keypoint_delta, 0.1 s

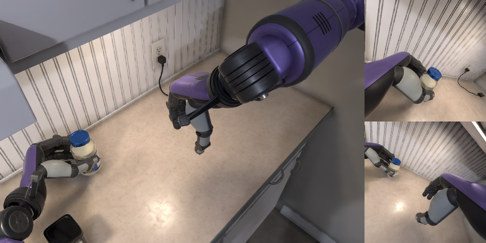R 26 615 548, 0 100 0, -48 0 88, 81, tips 26 29 217, 37 135 220, 7 135 219, -22 136 213, -48 140 192. L -317 760 597, 61 44 66, 74 0 -67, 68, tips 26 -32 218, 37 -124 219, 7 -127 219, -22 -121 212, -48 -124 191. Camera 851, 1 72 69, 100 -1 0

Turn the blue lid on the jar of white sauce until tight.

R500500500503500496498500504t500500500i500500500m500500500r500500500l500500500 L500500500503499497496499503t500502500i500498500m500498500r500498500l500498500
